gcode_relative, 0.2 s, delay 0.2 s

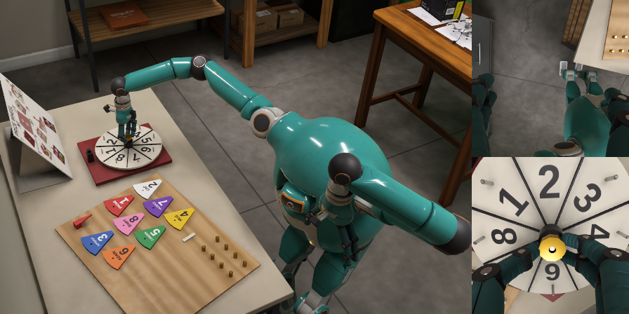R 361 -701 90, -1 -2 -100, -81 -59 2, 22, tips 0 -19 146, 12 21 147, -12 18 146. L 329 291 411, 0 0 -100, 0 -100 0, 126, tips 0 75 145, 12 -74 147, -12 -74 147. Base. Camera 1052 796 1426, -48 -58 -67, -79 62 3

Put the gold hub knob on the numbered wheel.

T1 G91 G1 X-0.1 Y-0.2 Z0.8 A-0.1 B-0.2 C-13.1 S6.6
